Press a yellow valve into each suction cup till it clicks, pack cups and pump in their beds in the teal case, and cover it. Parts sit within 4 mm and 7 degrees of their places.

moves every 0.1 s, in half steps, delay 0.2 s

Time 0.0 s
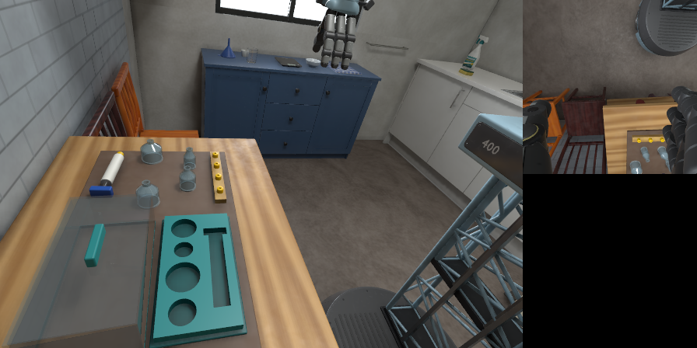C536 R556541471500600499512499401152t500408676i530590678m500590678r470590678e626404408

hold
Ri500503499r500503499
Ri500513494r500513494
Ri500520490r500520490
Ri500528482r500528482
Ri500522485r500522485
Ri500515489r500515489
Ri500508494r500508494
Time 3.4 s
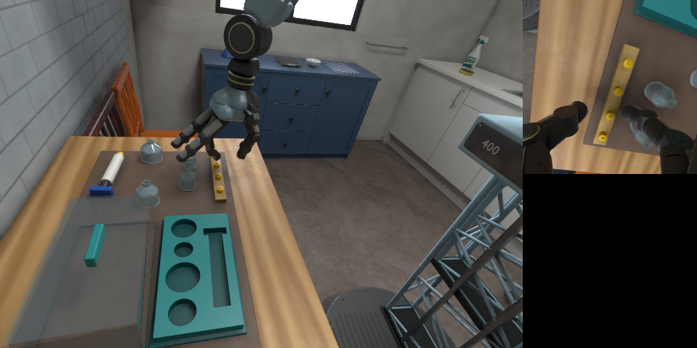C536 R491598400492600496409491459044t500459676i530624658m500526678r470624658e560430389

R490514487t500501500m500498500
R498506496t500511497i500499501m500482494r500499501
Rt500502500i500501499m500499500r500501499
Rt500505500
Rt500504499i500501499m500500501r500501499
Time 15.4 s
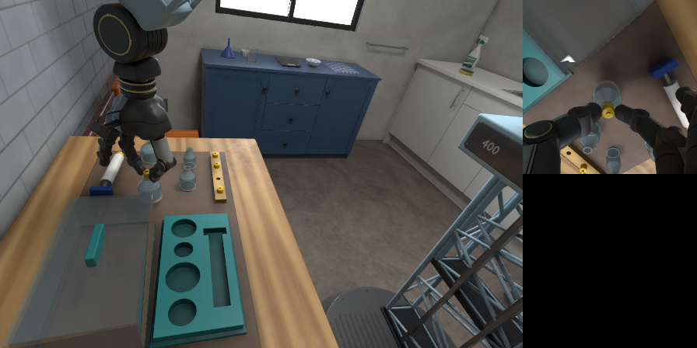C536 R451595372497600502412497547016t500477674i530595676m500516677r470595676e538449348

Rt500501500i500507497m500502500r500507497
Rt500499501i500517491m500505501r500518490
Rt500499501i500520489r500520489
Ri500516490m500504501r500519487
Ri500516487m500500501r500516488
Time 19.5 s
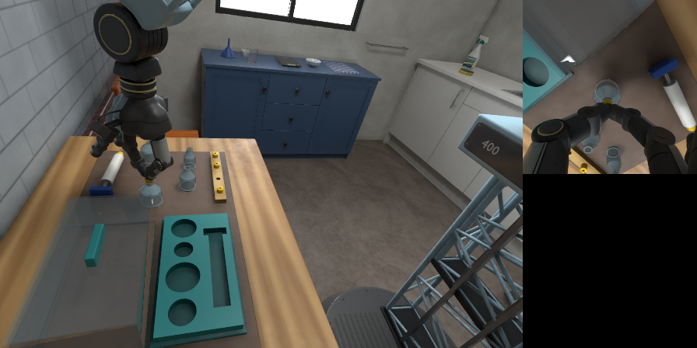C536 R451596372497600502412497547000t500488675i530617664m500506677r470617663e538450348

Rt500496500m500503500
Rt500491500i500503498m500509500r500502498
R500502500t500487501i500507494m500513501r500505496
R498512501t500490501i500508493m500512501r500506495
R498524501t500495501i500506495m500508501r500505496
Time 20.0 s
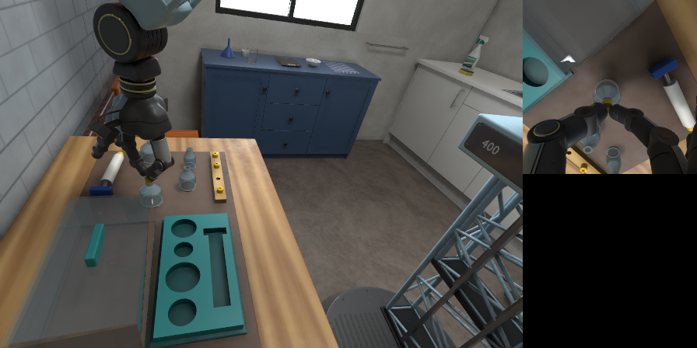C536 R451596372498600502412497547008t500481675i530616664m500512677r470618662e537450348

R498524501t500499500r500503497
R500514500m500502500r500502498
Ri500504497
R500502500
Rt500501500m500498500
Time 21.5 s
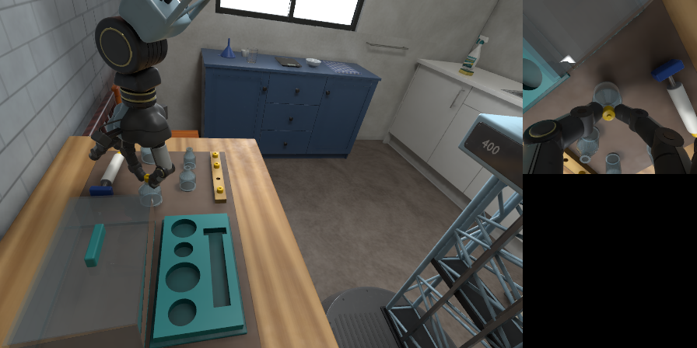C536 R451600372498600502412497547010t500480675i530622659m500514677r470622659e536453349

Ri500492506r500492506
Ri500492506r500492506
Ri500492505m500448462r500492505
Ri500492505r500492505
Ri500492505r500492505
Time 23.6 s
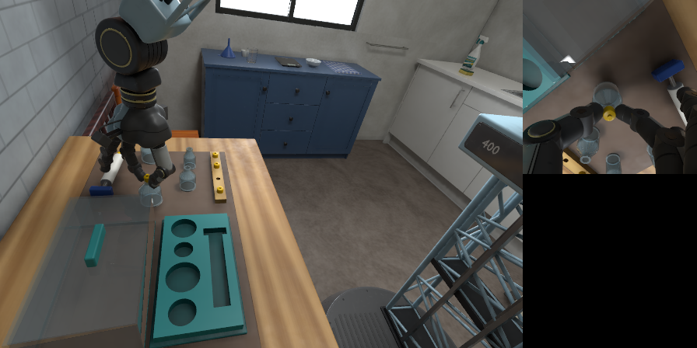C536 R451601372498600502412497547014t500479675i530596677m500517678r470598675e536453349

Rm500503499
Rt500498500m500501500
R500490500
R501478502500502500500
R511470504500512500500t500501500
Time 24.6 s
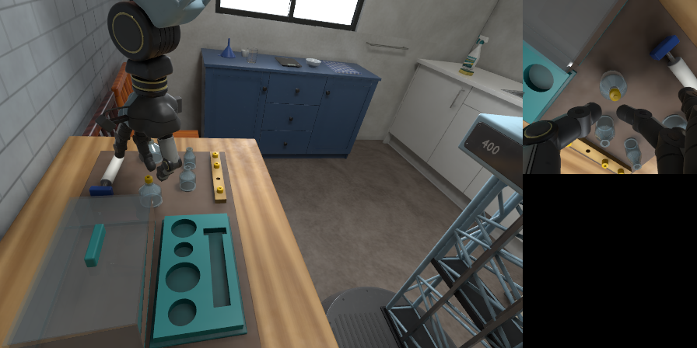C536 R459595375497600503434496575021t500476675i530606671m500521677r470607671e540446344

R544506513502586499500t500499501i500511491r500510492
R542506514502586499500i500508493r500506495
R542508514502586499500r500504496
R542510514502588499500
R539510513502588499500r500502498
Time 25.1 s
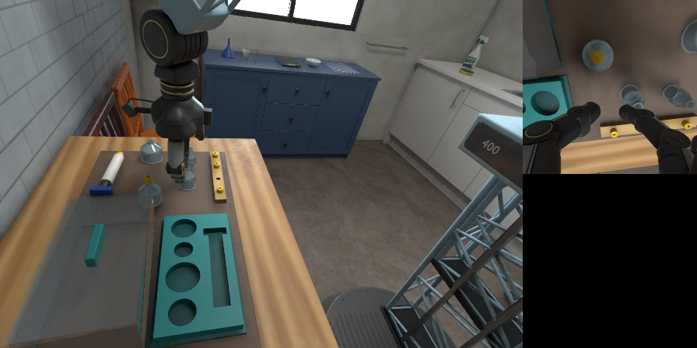C536 R471596378501600505510494599024t500475676i530623658m500523678r470623659e541446331

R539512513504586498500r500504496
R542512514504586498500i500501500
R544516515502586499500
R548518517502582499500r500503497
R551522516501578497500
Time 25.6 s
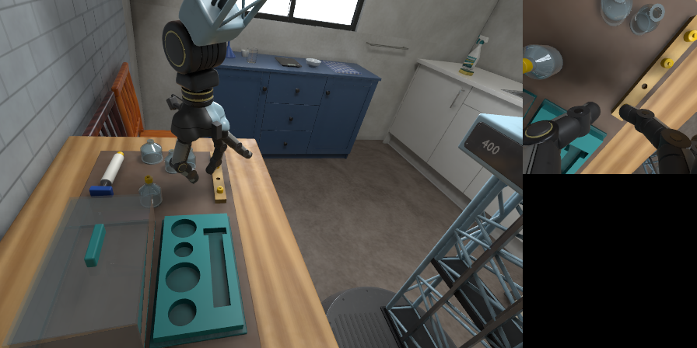C536 R481599381506600505574492566025t500475676i530625657m500523678r470622660e541450323

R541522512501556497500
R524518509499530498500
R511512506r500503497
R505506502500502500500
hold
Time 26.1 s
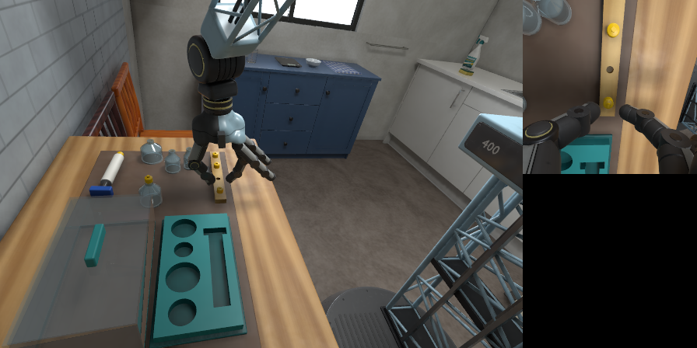C536 R491604385509600502597491521025t500475676i530625657m500523678r470621661e539454320

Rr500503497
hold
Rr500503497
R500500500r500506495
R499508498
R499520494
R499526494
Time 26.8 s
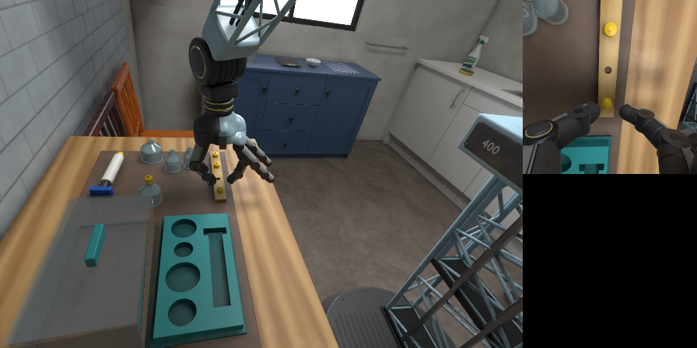C536 R491604385509600502597491521025t500475676i530625657m500523678r470618663e539454320

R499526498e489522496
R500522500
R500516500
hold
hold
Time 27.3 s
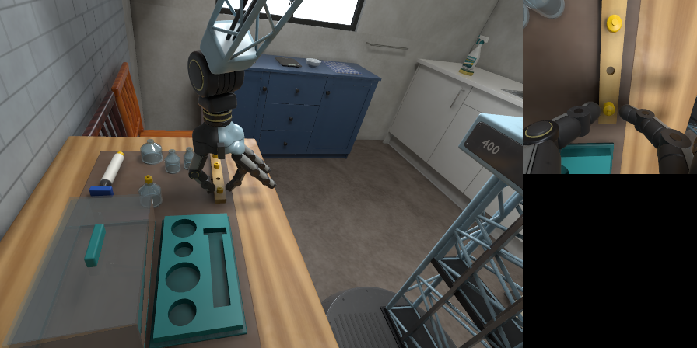C536 R491611384509600502597491521025t500475676i530625657m500523678r470624657e537459320

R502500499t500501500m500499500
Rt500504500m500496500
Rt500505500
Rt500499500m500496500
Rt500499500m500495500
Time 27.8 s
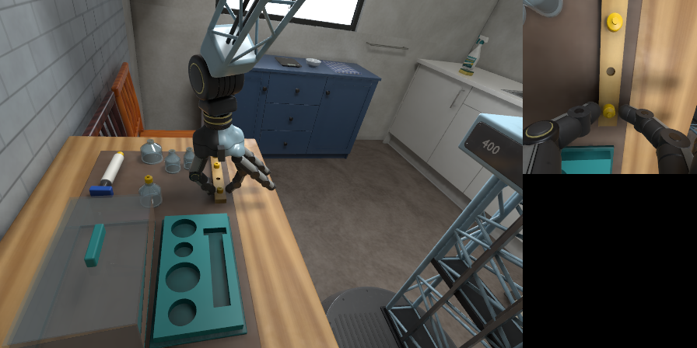C536 R491611384508600502597491521021t500476676i530625657m500520678r470624657e537459320

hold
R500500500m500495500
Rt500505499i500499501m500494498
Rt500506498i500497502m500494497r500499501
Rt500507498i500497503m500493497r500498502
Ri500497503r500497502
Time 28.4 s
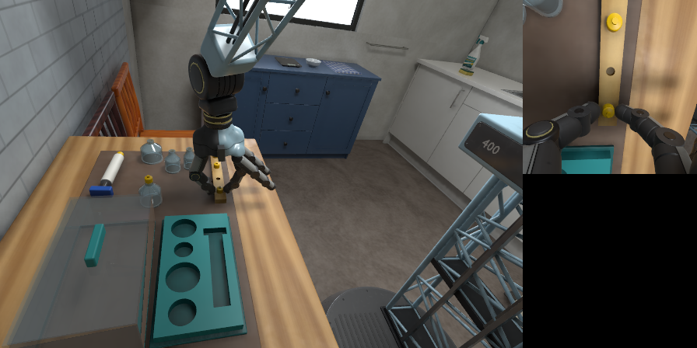C536 R491611384509600502597491521016t500476676i530625657m500515678r470624657e537459320

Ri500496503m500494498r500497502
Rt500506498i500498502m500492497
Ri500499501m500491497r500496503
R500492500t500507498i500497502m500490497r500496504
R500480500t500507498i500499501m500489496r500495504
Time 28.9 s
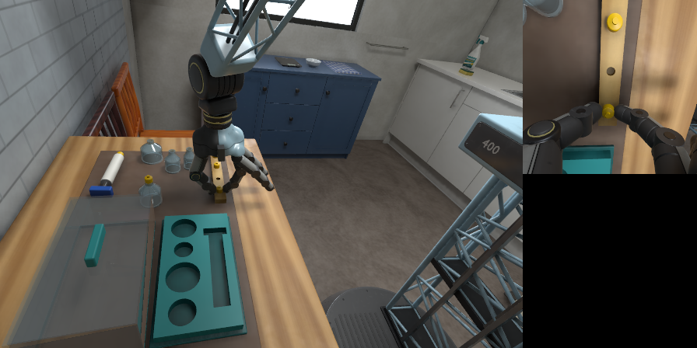C536 R491611384509600502597491521013t500478675i530620661m500515677r470620660e537459320

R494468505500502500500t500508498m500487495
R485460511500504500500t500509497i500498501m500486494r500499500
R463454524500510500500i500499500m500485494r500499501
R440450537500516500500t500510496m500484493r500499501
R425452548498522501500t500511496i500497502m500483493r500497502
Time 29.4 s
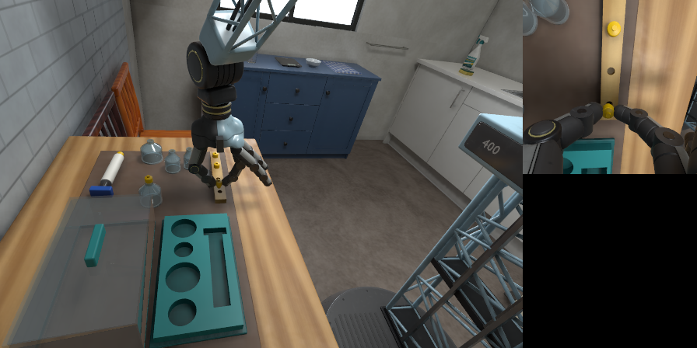C536 R489605385508600502598491520012t500479675i530619662m500514677r470615665e538456320

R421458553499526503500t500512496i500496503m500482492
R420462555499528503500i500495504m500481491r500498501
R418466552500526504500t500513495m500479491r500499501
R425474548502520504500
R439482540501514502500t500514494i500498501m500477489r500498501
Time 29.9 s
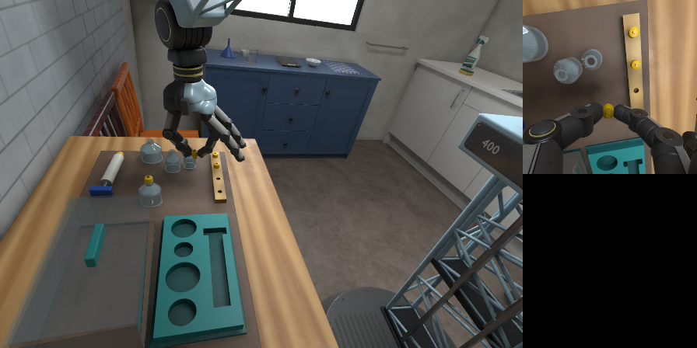C536 R471593397508600500600492499011t500480675i530614665m500514677r470613666e534461328

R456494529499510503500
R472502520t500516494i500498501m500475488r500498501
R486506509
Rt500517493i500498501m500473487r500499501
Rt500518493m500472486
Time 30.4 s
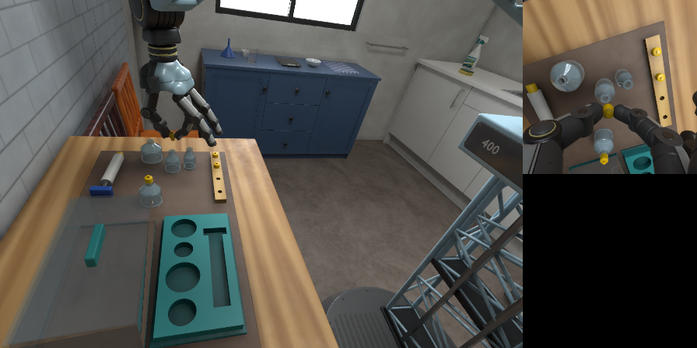C536 R456590407507600499599493486011t500480675i530611667m500514677r470610668e529470338

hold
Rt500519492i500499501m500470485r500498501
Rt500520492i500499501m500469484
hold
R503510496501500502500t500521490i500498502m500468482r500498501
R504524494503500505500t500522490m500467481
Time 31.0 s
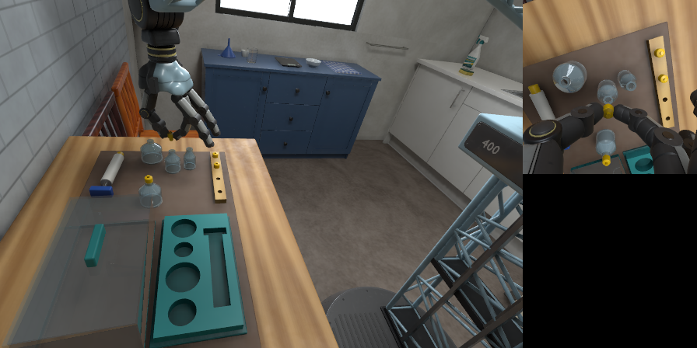C536 R455590407506600499599494487010t500480675i530608669m500513677r470608669e529470338

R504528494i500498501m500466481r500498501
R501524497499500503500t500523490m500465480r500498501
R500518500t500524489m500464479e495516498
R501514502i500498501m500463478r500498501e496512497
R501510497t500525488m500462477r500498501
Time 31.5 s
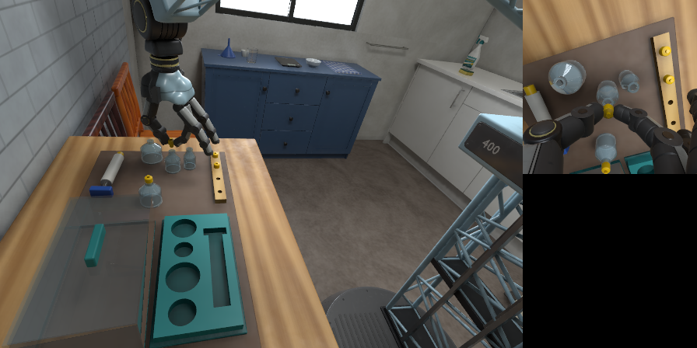C536 R456595406503600499599497486010t500480675i530606671m500513677r470606670e528472337

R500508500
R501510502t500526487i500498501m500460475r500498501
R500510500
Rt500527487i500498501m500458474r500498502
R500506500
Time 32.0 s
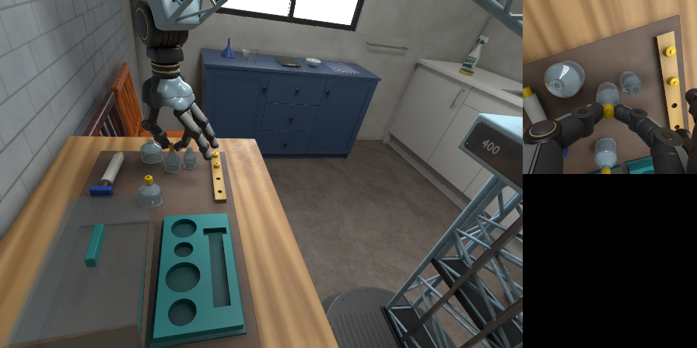C536 R456598406503600499599497487010t500481675i530604672m500514677r470603671e528473337

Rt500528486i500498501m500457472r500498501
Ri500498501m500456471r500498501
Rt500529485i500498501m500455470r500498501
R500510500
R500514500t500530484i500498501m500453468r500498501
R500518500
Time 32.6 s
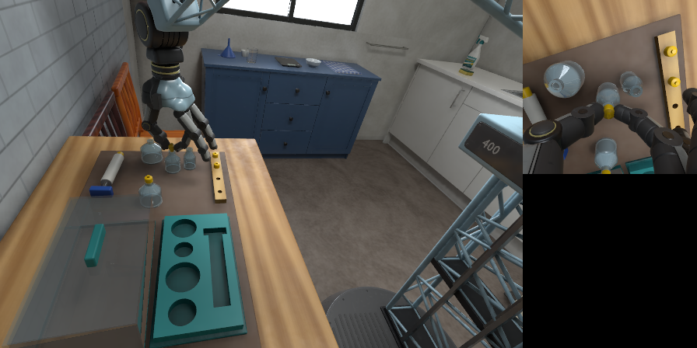C536 R456598406503600499599497487009t500481674i530601673m500514677r470601673e528473337

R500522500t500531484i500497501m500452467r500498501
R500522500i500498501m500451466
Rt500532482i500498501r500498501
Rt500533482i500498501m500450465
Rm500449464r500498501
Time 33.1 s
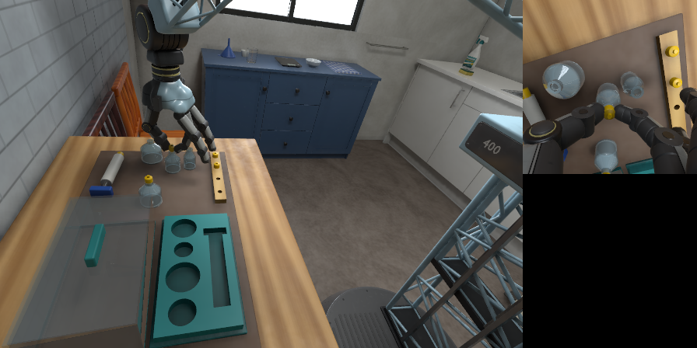C536 R456599406503600499599497487009t500482674i530598674m500514677r470598675e527474337

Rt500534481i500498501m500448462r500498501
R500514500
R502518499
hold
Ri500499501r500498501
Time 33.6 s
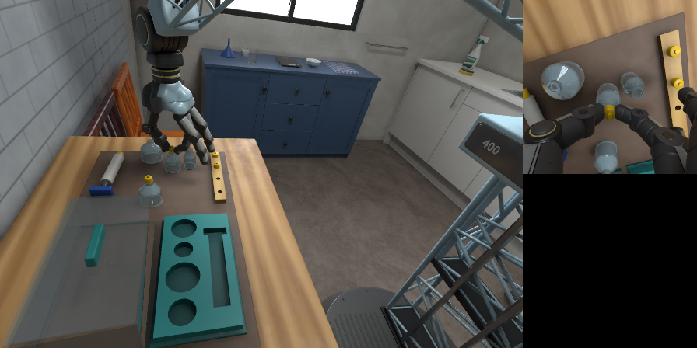C536 R456600406503600499599497487009t500482674i530596675m500514677r470596675e527474337

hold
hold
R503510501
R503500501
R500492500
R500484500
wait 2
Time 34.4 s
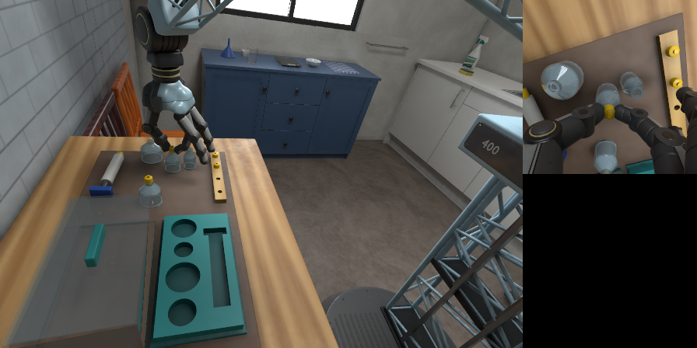C536 R456599406503600499599497487009t500482674i530595676m500514677r470595676e528473337

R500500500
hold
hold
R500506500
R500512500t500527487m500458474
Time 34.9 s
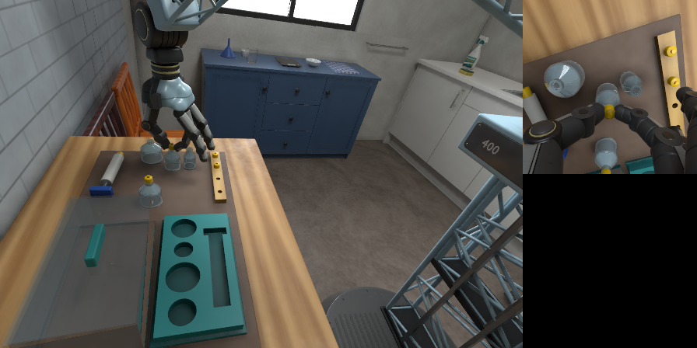C536 R456598406503600499599497487009t500482674i530595676m500514677r470595676e528473337

R500510500t500510496m500484493
R500504500t500499500m500499500
Rm500500499
Rt500499500m500500499
hold
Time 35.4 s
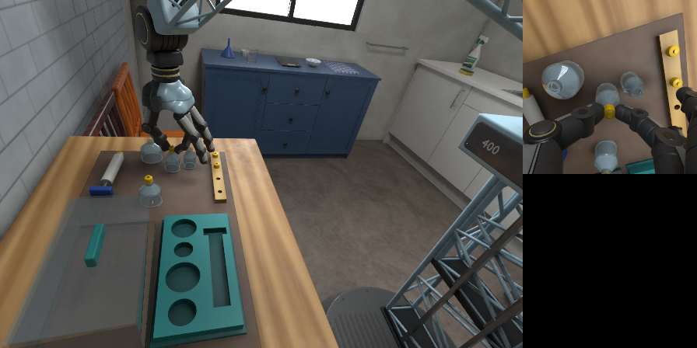C536 R456600406503600499599497487012t500480674i530595676m500516678r470595676e528474337

Rt500498500m500501500
Rt500497500m500502500
Rt500497499
hold
R501490502t500500499
R503478501
R513468500500496500500t500501500
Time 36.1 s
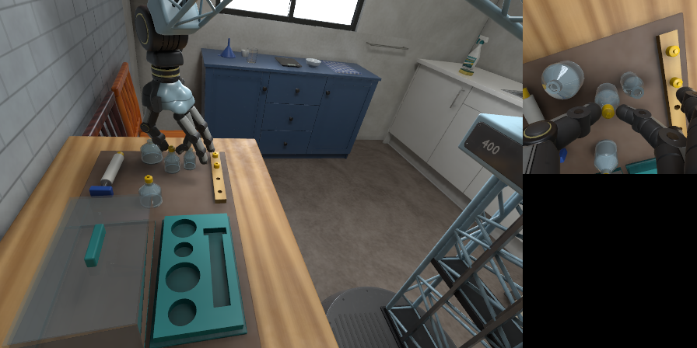C536 R456599406503600499599497487019t500477674i530595676m500519677r470595676e528473337

R529470504501490497500t500499501i500514492m500503500r500515492
R557482509500476496500t500499502i500519489m500504501r500517491
R581498513499462494500i500524485r500521487e519458493
R593516514501452493500t500499502i500518488r500516489
R589528511501448493500i500511491r500513490
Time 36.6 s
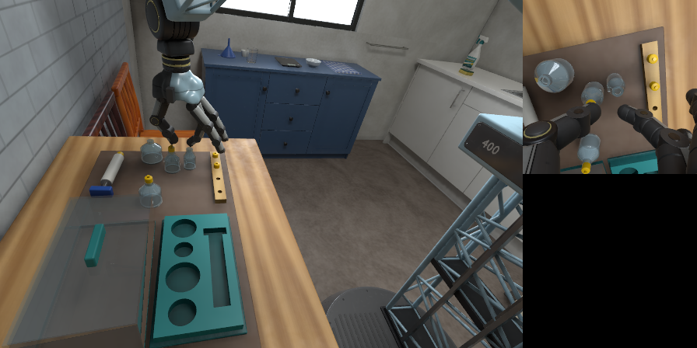C536 R467594408505600500600495504023t500476675i530612667m500522678r470610668e531464336

R572536508501458493500i500505495m500501500r500509493
R555538510502470495500i500503497
R533534504503482496500i500503497
R514526502i500503497
R504514500i500503497r500501499
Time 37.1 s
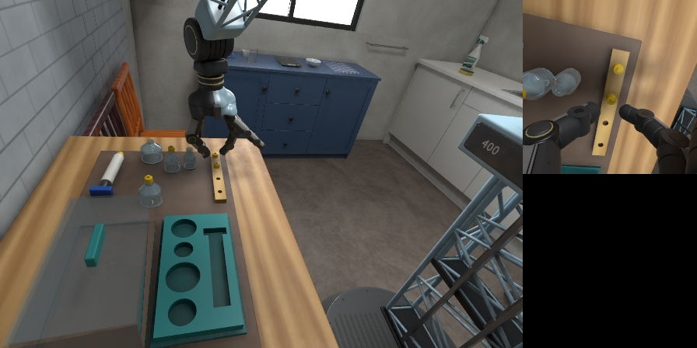C536 R485603410509600504592490537025t500475676i530620661m500523678r470624658e533459337

R500506500499500498500i500503497
R500500500i500503497
R500500500500500500500
Ri500504497
Ri500505496r500502498
hold
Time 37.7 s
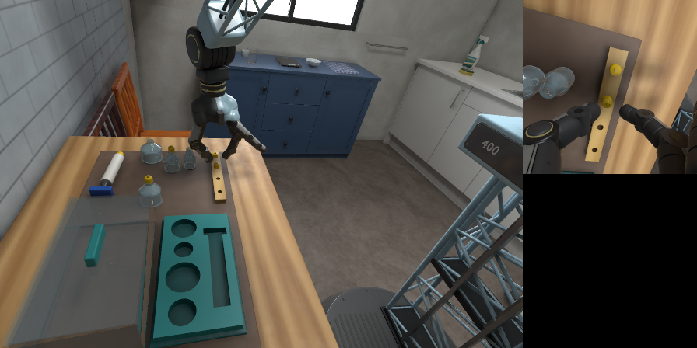C536 R485605410510599504592490537025t500475676i530616664m500523678r470623658e533460337

R500510500i500505496
R502520499i500505496
R502528499
R500528500
R500520500
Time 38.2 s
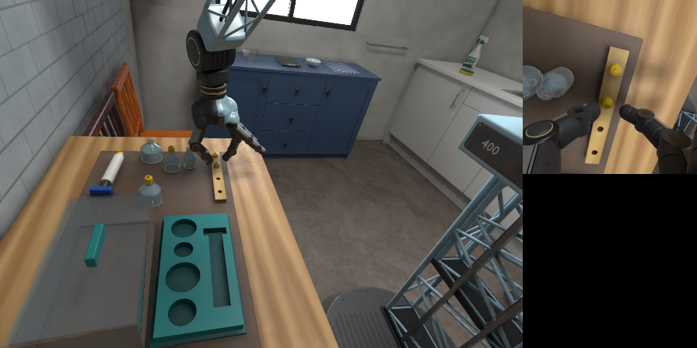C536 R485607410510599504592490537025t500475676i530623659m500523678r470623659e532463338

R500512500
hold
hold
Rm500498500r500502498
Rm500495500
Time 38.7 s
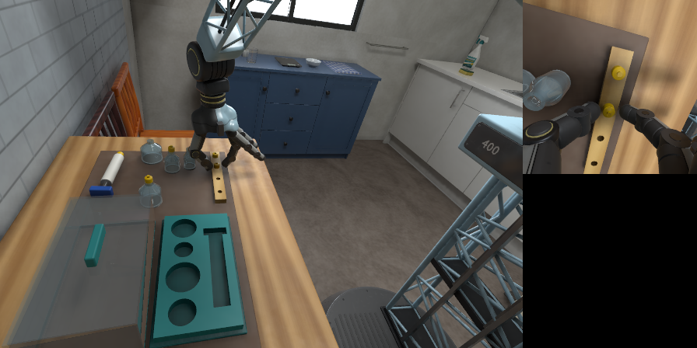C536 R485611410510599504592490537025t500475676i530625657m500523678r470623659e531465339

hold
Rm500495500
Rm500495500
Rm500495500
R500502500m500495500
Rm500494500
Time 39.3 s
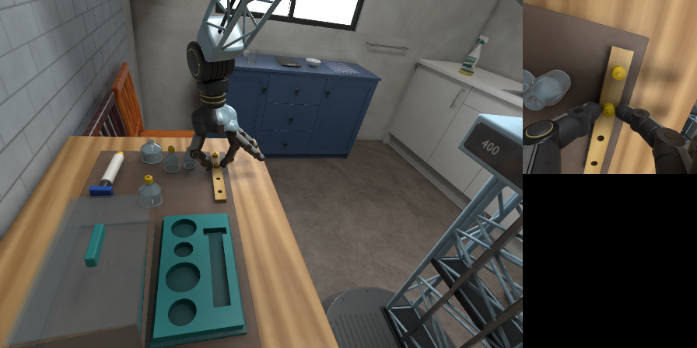C536 R485611410510599504592490537018t500475676i530625657m500516678r470622659e531465339

Rm500494500
Rt500506498i500499500m500491496r500502498
Ri500497502r500501499
Rt500507498i500496503m500491496r500500499
Ri500497503m500491497r500500499
Ri500497503m500490497r500501499
Rt500505499i500497503m500489496r500502498
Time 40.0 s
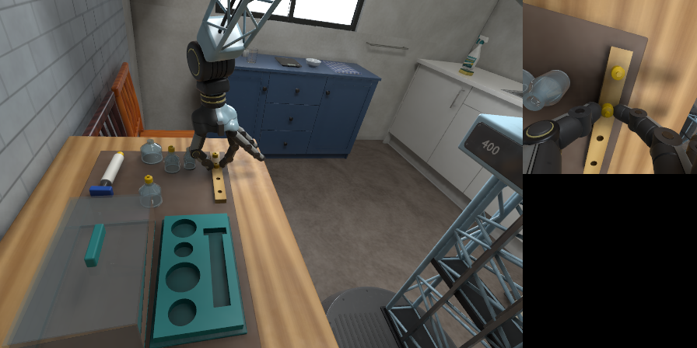C536 R486611410510599504592489537014t500477675i530621659m500514678r470619662e531465339

R499500498t500506498i500496503m500487495
R499490498
R497476499500502500500t500507498i500497502m500485494r500503497
R489454501501512502500t500507498m500484493r500503497
R477438502499530503500t500508497i500498501m500484493e507488481
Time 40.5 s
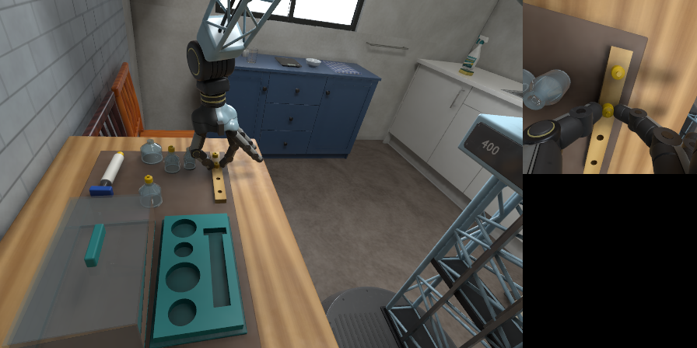C536 R486611410510599504592489537012t500478675i530617663m500514678r470616664e531464338

R459432506499556503500t500510497m500483493r500504497e493528457
R441434506499576503500i500498501m500483492e482564442
R432442501499574503500t500511496i500499501m500481491e481560465
R439454502499560503500e487536495
R456476505499538503500t500513495i500499501m500479490
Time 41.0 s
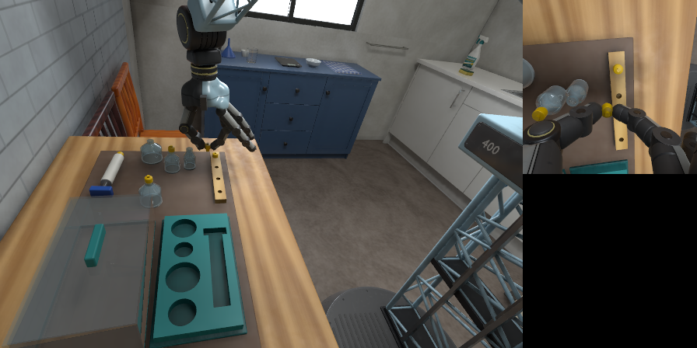C536 R475593411508600500599492493011t500478675i530614665m500512678r470617664e530470329

R473498504500518500500i500498502r500499500
R487504500t500514495m500477489r500499501
hold
Rt500515494i500498501m500475488r500496503
R500500500t500516494m500474487r500499501
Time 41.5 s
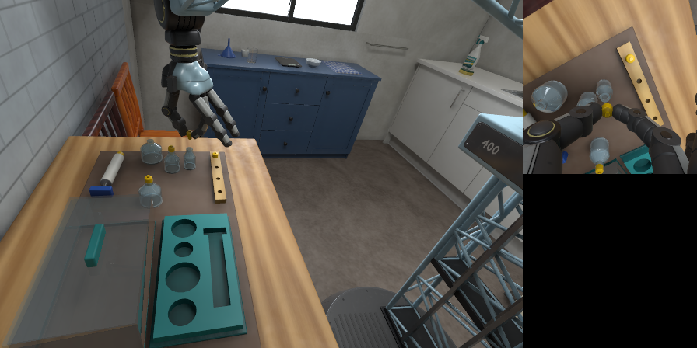C536 R467589411508600498595492469011t500478675i530613667m500512678r470618663e528474330

hold
Rt500518493i500499501m500472486r500502498
R500502500
R498514501t500519492i500498501m500470484
R498528501i500497501m500469483r500497502
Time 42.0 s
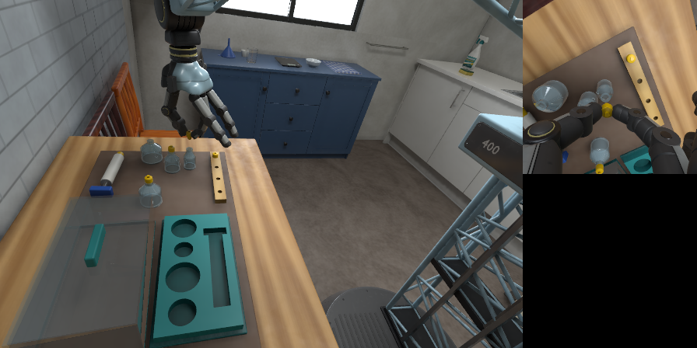C536 R467589411508600498595492469010t500479675i530611668m500512678r470615665e528474330

R500530500t500520491i500498501r500494504
R500522500t500521491i500499501m500467482
R500516500
R500512500t500522491i500498501m500465480r500496502
R502510499
